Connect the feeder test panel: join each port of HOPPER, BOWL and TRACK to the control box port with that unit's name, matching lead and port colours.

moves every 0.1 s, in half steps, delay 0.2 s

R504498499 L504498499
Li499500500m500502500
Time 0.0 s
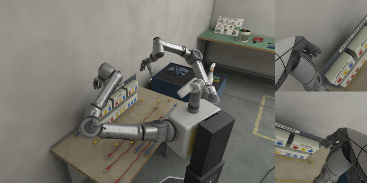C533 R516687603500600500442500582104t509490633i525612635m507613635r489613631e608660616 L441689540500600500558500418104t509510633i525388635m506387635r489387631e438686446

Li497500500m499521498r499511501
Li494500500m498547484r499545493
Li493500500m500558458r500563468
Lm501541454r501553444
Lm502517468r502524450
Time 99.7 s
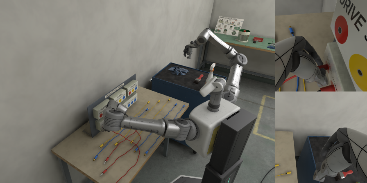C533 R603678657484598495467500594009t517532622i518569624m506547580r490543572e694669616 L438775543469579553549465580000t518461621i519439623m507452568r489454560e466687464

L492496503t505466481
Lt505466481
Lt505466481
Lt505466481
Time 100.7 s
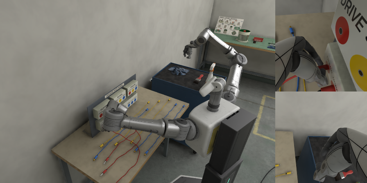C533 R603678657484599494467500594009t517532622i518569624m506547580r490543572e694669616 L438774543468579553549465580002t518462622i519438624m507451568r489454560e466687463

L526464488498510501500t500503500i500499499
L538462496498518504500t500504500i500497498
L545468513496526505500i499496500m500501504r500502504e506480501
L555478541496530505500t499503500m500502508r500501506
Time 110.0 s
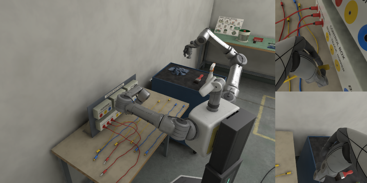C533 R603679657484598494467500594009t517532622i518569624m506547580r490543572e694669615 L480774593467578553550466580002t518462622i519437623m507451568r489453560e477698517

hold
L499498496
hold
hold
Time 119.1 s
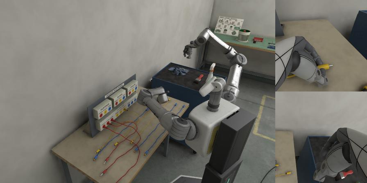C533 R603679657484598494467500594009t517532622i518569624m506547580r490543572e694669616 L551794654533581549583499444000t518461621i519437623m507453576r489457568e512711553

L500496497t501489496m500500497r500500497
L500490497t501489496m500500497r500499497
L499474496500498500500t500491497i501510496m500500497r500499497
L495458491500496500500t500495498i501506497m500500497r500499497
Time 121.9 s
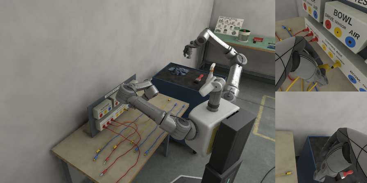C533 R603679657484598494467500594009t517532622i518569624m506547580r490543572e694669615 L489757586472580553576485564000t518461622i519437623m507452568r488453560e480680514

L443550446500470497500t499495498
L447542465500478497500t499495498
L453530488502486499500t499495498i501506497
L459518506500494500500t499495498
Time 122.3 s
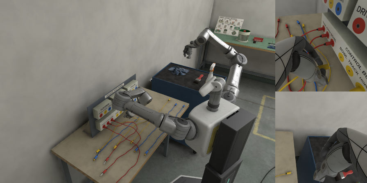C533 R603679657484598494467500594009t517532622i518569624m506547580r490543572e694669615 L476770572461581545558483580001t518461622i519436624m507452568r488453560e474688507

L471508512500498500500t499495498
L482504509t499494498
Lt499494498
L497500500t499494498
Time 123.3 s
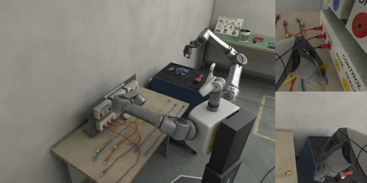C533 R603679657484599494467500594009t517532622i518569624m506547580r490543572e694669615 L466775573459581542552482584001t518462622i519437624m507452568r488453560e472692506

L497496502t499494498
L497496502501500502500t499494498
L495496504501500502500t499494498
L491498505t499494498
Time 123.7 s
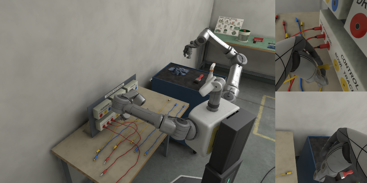C533 R603679657484599494467500594009t517532622i518569624m506547580r490543572e694669615 L466775574459580543552482584001t518462622i519437624m507452568r488453560e472692506

L491498502t499494498
L493498501t499494498
L497498500t499494498
Lt499494498
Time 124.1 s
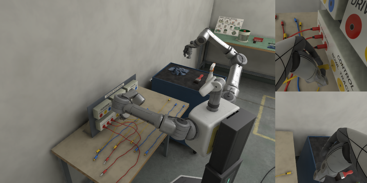C533 R603679657484599494467500594009t517532622i518569624m506547580r490543572e694669615 L464774575458580543552482583001t518462622i519437624m507452568r488453560e473692507

Lt499494498
Lt499494498
Lt499493498i501507497r500501501
L496498501t500487496i502512494m500500501
L490500503t500483493i503516491
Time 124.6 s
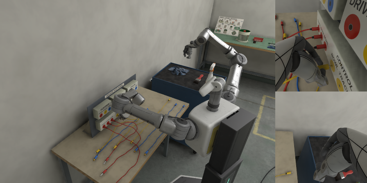C533 R603679657484599494467500594009t517532622i518569624m506547580r490543572e694669615 L464774575458580543552482583001t518462622i519437624m507452568r488453560e473692507

L485500507t500483493
L482502509t501481492i504518490m500500499
L480502510t501478491i505521488r500499499
L482502509t501474488i505524485
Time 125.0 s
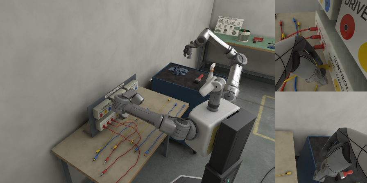C533 R603678657484598495467500594009t517532622i518569624m506547580r490543572e694669615 L462774577458580543552483584000t518460621i519437623m507452569r488454561e473692507

L486500505t502471486i506527483
Lt503468484i507529480
L490498503t505465480i508531477
L491498502t505465480
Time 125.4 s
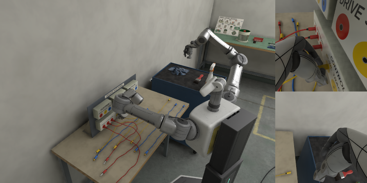C533 R603678657483598495467500594009t517532622i518569624m506547580r490543572e694669616 L461775577458580543552483583000t518460621i519438622m507452568r488453560e473693507

Lt505465480
L491498502t504466480
Lt504466480
Lt504466480
Lt503473487i505525484
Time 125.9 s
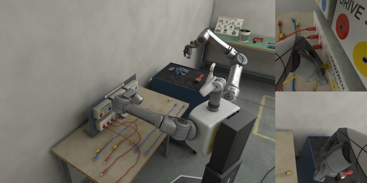C533 R603678657484598494467500594009t517532622i518569624m506547580r490543572e694669616 L461775577458580543552482583000t518460621i519438622m507452568r488453560e473693507

L497498500t501490497i502510496
L502496499t500501500i500500501
L505492496i500499500
L508486494t500501499i500500499
L521476484500506500500i500500499
L536468475498512501500t499503500i499498499
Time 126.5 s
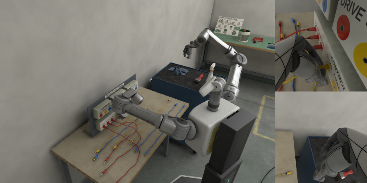C533 R602679657484599494467500594009t517532622i518569624m506547580r490543572e694669616 L462774577458580543552482583002t518461622i519435624m507452568r488453560e473692507

L553468467498520501500t499504500i499496499m500500501r500501501
L564472468497528502500t499505501i499496501m500501506r500502505e501466482
L573484489497534502500m500502508r501503507
L578496518497534502500m500501508r501502507
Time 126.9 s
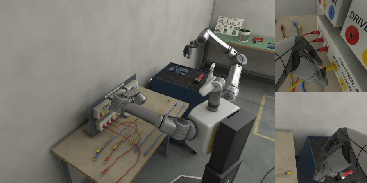C533 R603678657484598494467500594009t517532622i518569624m506547580r490543572e694669615 L469768573461580546559483579005t517464621i519434622m507452568r488453560e472687503

L581506546497534502500t500501500m500500506r500501506
L583512564497534502500t500501500m500500502r500500504
L585512570498532504500m500500502
L584512569500532503500m500500502
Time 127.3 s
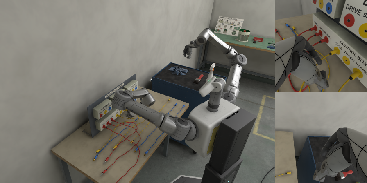C533 R603679657484599494467500594009t517532622i518569624m506547580r490543572e694669616 L488768578474580553579487559009t517467622i518431624m507453578r489457570e477685512

L585512570500534503500
L584512572500534503500e548508569
L584512572500534503500
L584512572500534503500
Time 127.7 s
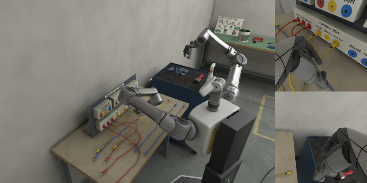C533 R603679657484599494467500594009t517532622i518569624m506547580r490543572e694669615 L504770592483581557590490542009t517468622i518431624m507454580r489456571e484687524

L582512570500532503500
L581512571501532502500
L581512571501534502500
L582512570502534503500
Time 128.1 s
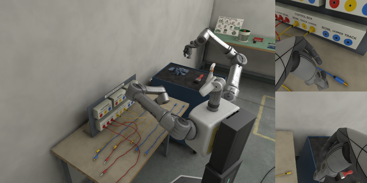C533 R603679657484599494467500594009t517532622i518569624m506547580r490543572e694669615 L523773608495581558598493519009t517468622i518431624m507454580r489456571e495689537

L582510570502534503500
L582510573502534503500
L582510573502532503500
L581512571502532503500
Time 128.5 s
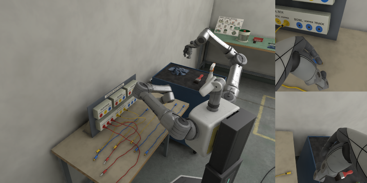C533 R603679657484599494467500594009t517532622i518569624m506547580r490543572e694669615 L541776624507581558600495494009t517468622i518431624m507454580r489456571e506693547

L581512571502534503500
L577512569502534503500
L569514563504534502500
L559516553503534500500
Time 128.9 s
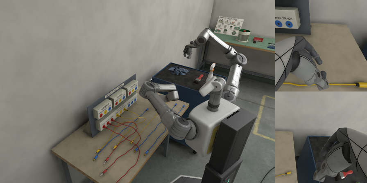C533 R603679657484599494467500594009t517532622i518569624m506547580r490543572e694669616 L560780640519581555596498471009t517468622i518431624m507454580r489456571e518697555

L539512538503526500500
L523506523503518500500
L509500508
L501498502
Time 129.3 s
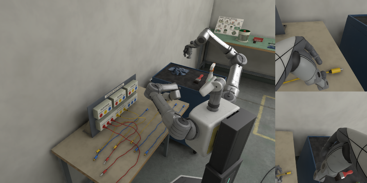C533 R603679657484599494467500594009t517532622i518569624m506547580r490543572e694669616 L574783652530581550586500448009t517468622i518431624m507454580r489456571e527703559

hold
hold
hold
hold
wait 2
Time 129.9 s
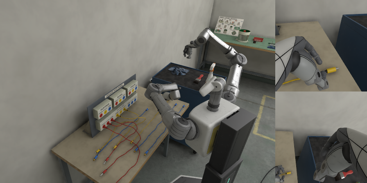C533 R603679657484598494467500594009t517532622i518569624m506547580r490543572e694669616 L574784653531581550585500447009t517468622i518431624m507454580r489456571e527704559

L499498496
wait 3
L501502504
L504508512
L507516522
L511522530
L511524527
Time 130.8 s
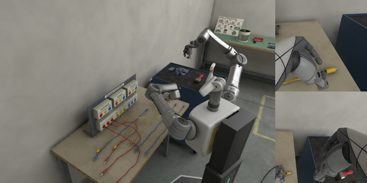C533 R603679657484599494467500594009t517532622i518569624m506547580r490543572e694669616 L575785655531581549585500447009t517468622i518431624m507454580r489456571e529706560

L508522519
L502520509
L500518500
L498514497
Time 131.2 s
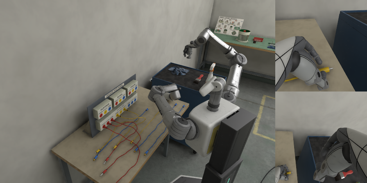C533 R603679657484598494467500594009t517532622i518569624m506547580r490543572e694669616 L577790661532581549584500447009t517468622i518431624m507454580r489456571e534711562

L499510496
hold
Li500499500
hold
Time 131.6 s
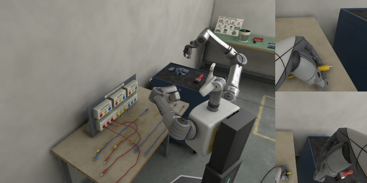C533 R603679657484599494467500594009t517532622i518569624m506547580r490543572e694669616 L577793661531581550585500447009t517468622i518431624m507454580r489456571e535713562

hold
Lt500499501i500501501
Lt500496501i500504501
hold
Lt501495500i501505500
Lt501495500i501506500
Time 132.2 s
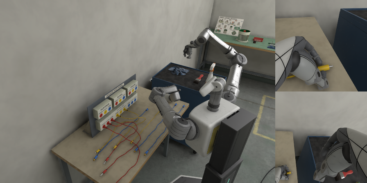C533 R603679657484598494467500594009t517532622i518569624m506547580r490543572e694669616 L577793661531581550585500447007t517466622i518432624m507453580r489456571e535713562

Lt501495500
Lt500498500i500502499
Lt501494497i501506496m500500498r500500499
Lt501489496i502511494m500500496r500500497
